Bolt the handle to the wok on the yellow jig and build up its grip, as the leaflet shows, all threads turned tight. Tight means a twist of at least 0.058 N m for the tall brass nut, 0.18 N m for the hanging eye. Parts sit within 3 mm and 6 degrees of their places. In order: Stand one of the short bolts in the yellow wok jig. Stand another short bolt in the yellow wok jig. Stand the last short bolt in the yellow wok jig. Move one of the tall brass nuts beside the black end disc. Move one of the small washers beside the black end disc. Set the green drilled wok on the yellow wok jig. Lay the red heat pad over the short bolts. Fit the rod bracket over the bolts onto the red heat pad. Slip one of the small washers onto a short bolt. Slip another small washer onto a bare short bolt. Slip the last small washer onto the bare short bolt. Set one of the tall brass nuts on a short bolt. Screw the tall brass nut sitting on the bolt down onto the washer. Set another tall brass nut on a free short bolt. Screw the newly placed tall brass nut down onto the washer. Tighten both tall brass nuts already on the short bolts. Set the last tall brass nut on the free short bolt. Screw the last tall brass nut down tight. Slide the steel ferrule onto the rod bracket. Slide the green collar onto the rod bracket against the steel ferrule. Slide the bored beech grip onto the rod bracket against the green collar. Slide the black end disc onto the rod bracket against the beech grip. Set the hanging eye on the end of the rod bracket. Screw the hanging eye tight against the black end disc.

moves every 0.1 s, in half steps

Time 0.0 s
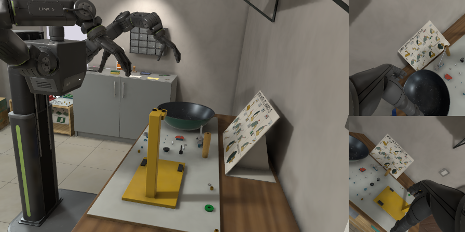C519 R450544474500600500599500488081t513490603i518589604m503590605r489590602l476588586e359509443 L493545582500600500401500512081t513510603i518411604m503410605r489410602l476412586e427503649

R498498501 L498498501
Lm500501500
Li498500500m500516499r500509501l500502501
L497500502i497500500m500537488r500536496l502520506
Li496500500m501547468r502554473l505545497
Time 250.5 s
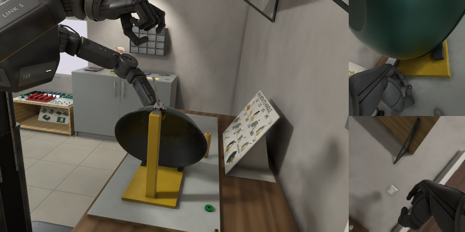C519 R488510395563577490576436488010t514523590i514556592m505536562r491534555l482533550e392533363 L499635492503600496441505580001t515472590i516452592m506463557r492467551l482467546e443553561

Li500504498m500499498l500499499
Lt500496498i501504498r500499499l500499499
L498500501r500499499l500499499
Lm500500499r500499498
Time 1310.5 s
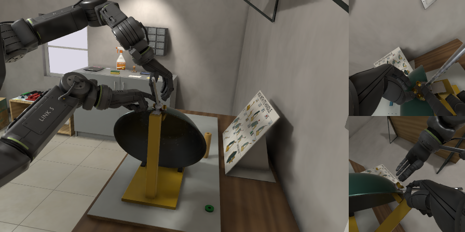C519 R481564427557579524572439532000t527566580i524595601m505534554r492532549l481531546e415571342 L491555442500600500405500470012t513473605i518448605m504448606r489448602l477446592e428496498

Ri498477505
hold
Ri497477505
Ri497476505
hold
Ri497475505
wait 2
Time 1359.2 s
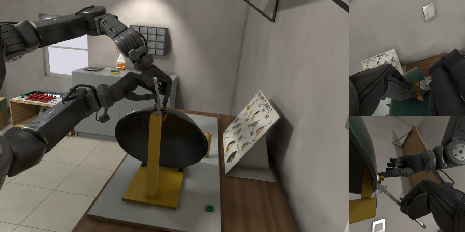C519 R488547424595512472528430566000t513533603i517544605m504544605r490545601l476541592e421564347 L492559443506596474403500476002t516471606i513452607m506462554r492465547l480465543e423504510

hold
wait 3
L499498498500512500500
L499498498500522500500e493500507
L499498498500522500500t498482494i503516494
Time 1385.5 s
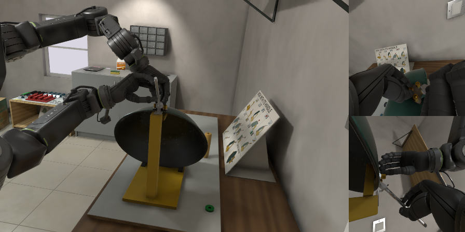C519 R489548423595512472528430566011t513528604i517551606m503551606r490551602l477553592e420564347 L492559443517594470413500450002t512469604i518453606m503455605r489458602l477456592e424505509

Lt502487496i499508497
Li500509497
Li500508497
Lt502489496
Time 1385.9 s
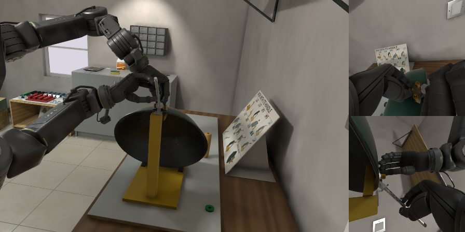C519 R489548423595512472528430566011t513528604i517551606m503551606r490551602l477553592e420564347 L492559443517594470413500450000t512467604i518453606m503456604r489459602l477458592e424505509

hold
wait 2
L499500498500506500500t503483493i498512495m500502499
L499500498500510500500t504481492i498514495
L497500499502510499500
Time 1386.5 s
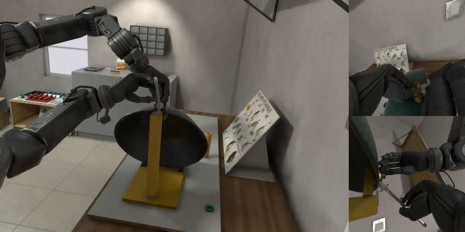C519 R489548423595512472528430566011t513528604i517551606m503551606r490551602l477553592e420564347 L492559443516594470412500453000t511467604i517451606m503457604r489459602l477458592e424505509

hold
Li499515494
L500500500
hold
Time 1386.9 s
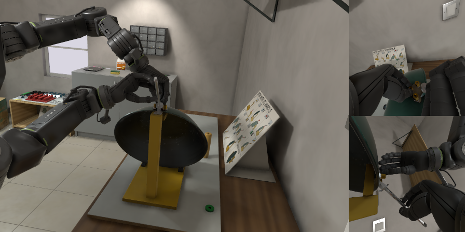C519 R489548423595512472528430566011t513528604i517551606m503551606r490551602l477553592e420564347 L492559443516594470411500455000t512465603i516453606m503458603r489459602l477458592e424505510

Lt503483493m501501500r500499500
Lr500501500l500501500
hold
L499498498500508500500
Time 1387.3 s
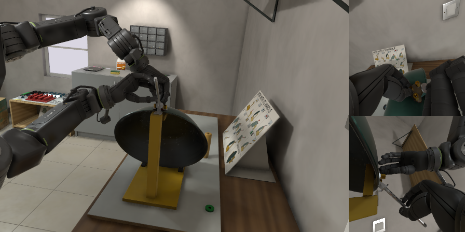C519 R489548423595512472528430566011t513528604i517551606m503551606r490551602l477553592e420564347 L492559443516594470411500455000t512465604i516453606m504459604r489460602l477458592e424505510

L500498500500520500500
L500498500500524500500
L500498500500518500500
hold
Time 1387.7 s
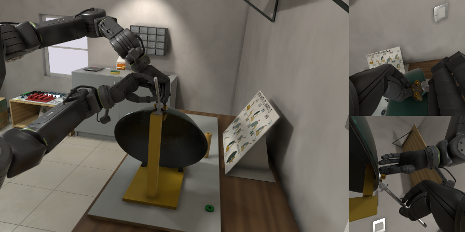C519 R489548423595512472528430566011t513528604i517551606m503551606r490551602l477553592e420564347 L492559443512594468406500465000t512466604i516451606m504459603r489460602l477459592e422507512

hold
hold
L499500498500512500500
L501500497500522500500
L501500497500522500500
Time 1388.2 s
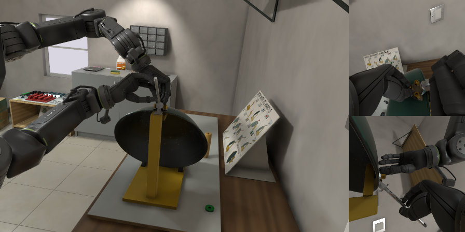C519 R489548423595512472528430566011t513528604i517551606m503551606r490551602l477553592e420564347 L492559443510594468404500471000t513467604i516450606m504459603r489460602l477459592e422507513

Le497496502
hold
hold
Lt501480491
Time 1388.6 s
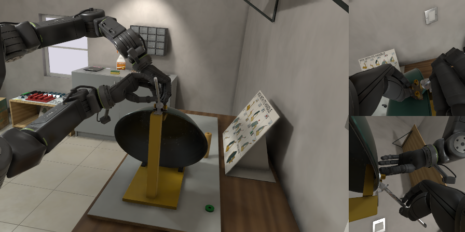C519 R489548423595512472528430566011t513528604i517551606m503551606r490551602l477553592e420564347 L492559443508594467403500476000t513467605i515450606m504459603r489460602l477459592e421507513

L499500498
hold
hold
L499500496500506500500t503476489i501518493m500501499
L498498494499510498500t506479489i501518492m500503498
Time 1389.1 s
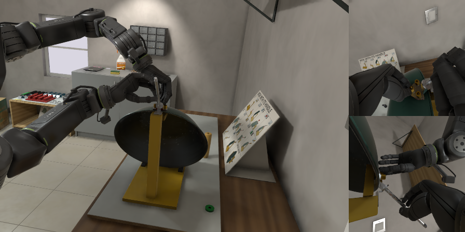C519 R489548423595512472528430566011t513528604i517551606m503551606r490551602l477553592e420564347 L492559444508594467403500477000t509463603i516452606m504456604r489460602l477459592e421507513

L497498492499510498500t507479490
Lt506480490i500516493
L493498490500504500500t505485492m500507497
hold
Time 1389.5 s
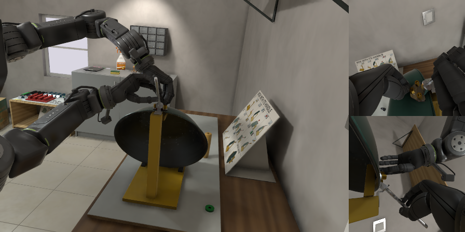C519 R489548423595512472529430566011t513528604i517551606m503551606r490551602l477553592e420564346 L493559444507594466402500481000t510456600i514456604m503452606r489460602l477459592e420507514

L490496492
hold
hold
Lt505490494i503512495m501508496
L493496493t505492496i503511496m501507497
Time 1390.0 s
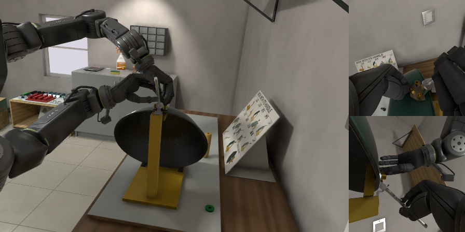C519 R489548423595512472529430566011t513528604i517551606m503551606r490551602l477553592e420564346 L493559444507594467402500481000t511455600i517455605m503452606r489460602l477459592e420507514

L493494493t504494497i502510496
L493488490t503496499i499509497m500506498
L493482490t502497499i499508497
L492478491t502498499
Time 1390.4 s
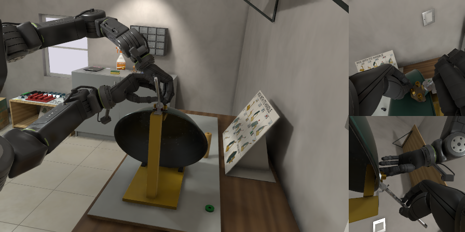C519 R489548423595512472529430566011t513528604i517551606m503551606r490551602l477553592e420564346 L493558444507594466402500481000t512456601i518457605m503453606r489460602l477459592e420507514

L490478492
L492482496t502499500i499504499r500499500l500498500
Lt503498499r500498500
Rm500500499 Li498503499l500498500
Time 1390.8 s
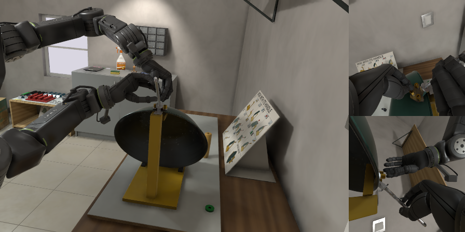C519 R489548423595512472528430566011t513528604i517551606m503551606r490551602l477553592e420564347 L492555443507594466402500481000t512455600i518460604m502454606r489459602l477457592e420506514

Lt502499500
L496496498
hold
L496498498
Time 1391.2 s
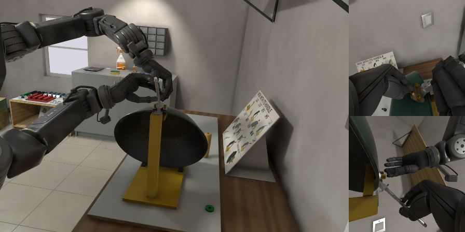C519 R489548423595512472528430566011t513528604i517551606m503551605r490551602l477553592e420564347 L492555443507594466402500481000t511456601i518460604m503455605r489458602l477456592e420506514

Lt502501500i501500500m501502499r500498501l500498500
Lt501509501i501494501m500498499r500494501l499495500
L498498497t500516502i502489502m500495500r500492500l501495500
L497498495t500517503i501488502m500494500r501492500l500493500
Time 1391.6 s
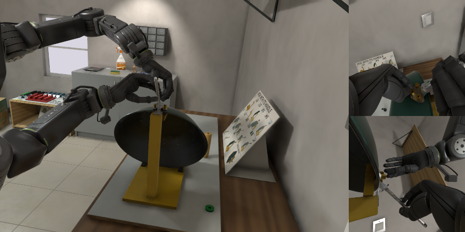C519 R489548423595512472528430566011t513528604i517551606m503551605r490551602l477553592e420564347 L492555443507594466402500481000t511464601i519454605m503452605r489452602l477452592e420506514

Li501490502l500494500
L495498496i499496500r500497500
Li499499500l500498500
Li499500500
Lt501500501
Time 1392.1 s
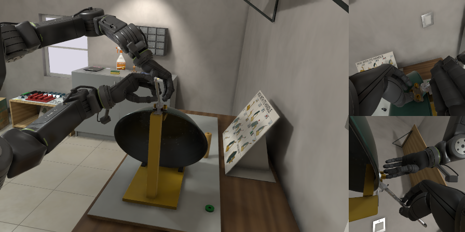C519 R489548423595512472528430566011t513528604i517551606m503551605r490551602l477553592e420564347 L492555443507594466402500481013t511473603i519448606m503448605r489448602l477447592e420506514

hold
Lt501499501i499501499
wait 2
L497498499500492500500
L498498501500482500500
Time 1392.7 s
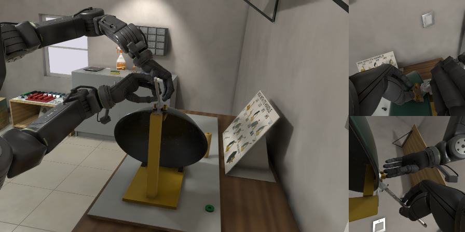C519 R489548423595512472528430566011t513528604i517551606m503551605r490551602l477553592e420564347 L492555443507594466402500479011t512473605i518449605m503448605r489448602l477447592e420506514

L498498501500476500500
L500500500500474500500
L499504498
L499508498
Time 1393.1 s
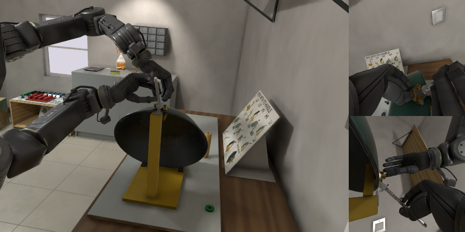C519 R489548423595512472528430566011t513528604i517551606m503551605r490551602l477553592e420564347 L492556443511594467406500467011t512473605i518449605m503448605r489448602l477447592e421505512

L497512499
L497514499
L496512498
L496510498
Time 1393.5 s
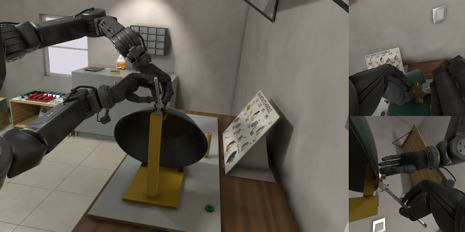C519 R489548423595512472528430566011t513528604i517551606m503551605r490551602l477553592e420564347 L492558443512594467406500466011t512473605i518449605m503448605r489448602l477447592e422506512

L496506498
L496504498
hold
hold
hold
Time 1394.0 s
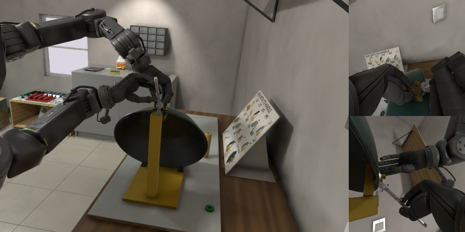C519 R489548423595512472528430566011t513528604i517551606m503551605r490551602l477553592e420564347 L492559443512594467406500466011t512473605i518449605m503448605r489448602l477447592e422507512

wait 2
L499498498502490499500
L499498498502482499500
L498498497500476500500
L496498498500476500500e514488478
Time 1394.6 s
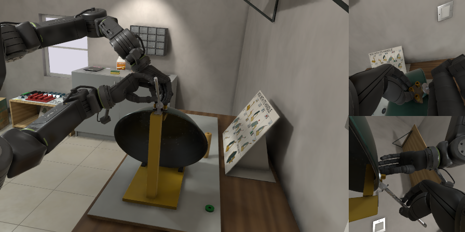C519 R489548423595512472528430566011t513528604i517551606m503551605r490551602l477553592e420564347 L492559443514594469409500459012t512473605i518449605m503448605r489448602l477447592e423506511

L496498498500482500500
Lt501500500
hold
hold
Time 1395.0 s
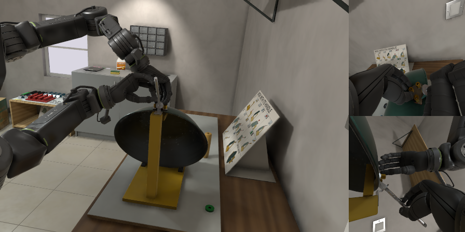C519 R489548423595512472528430566011t513528604i517551606m503551605r490551602l477553592e420564347 L492559444517594470412500452011t512473605i518449605m503448605r489448602l477447592e424505509

Lt502500500
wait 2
Lt501495500i500504500m500505500r500505500l500505500
hold
Lt501500500i500504500m500505500r500505500l500505500
Li500505500m500505500r500505500l500505500
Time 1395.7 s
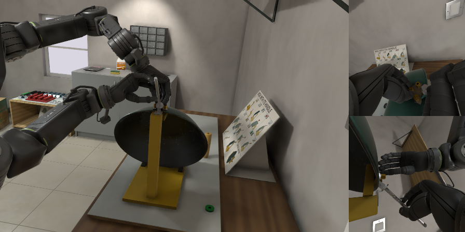C519 R489548423595512472528430566011t513528604i517551606m503551605r490551602l477553592e420564347 L492559443517594470412500452006t512471605i518452605m503453605r489453602l476451592e424505509

Li500499500m500505500r500505500l500505500
L496500498t501494499i500501500m500500499
Lt502489497i500502498m500499499
Lt502485496i500506498m500500499
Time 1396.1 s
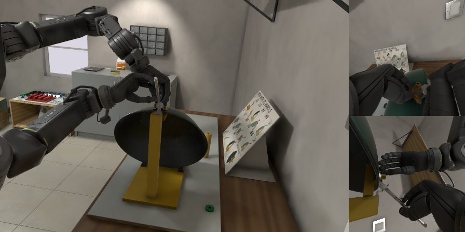C519 R489548423595512472528430566011t513528604i517551606m503551605r490551602l477553592e420564347 L492559443517594470412500452004t512470605i518452606m503455604r489457602l476456592e424505509

Lt501489497
Lt501494498i499505498m501500500
L499500498t501493498r500501500l500501500
L498500497t502491497i499505498m501500500
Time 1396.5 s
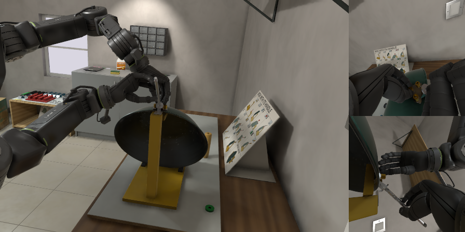C519 R489548423595512472528430566011t513528604i517551606m503551605r490551602l477553592e420564347 L492559443517594470412500452002t512469604i517452605m504456604r489458602l476457592e424505509

Lt501494498i500503499
Lt502493498i500504499
Lt502492498i500505499m499501500
Lt502491497i500506498
Lt502490497
Lt501493498
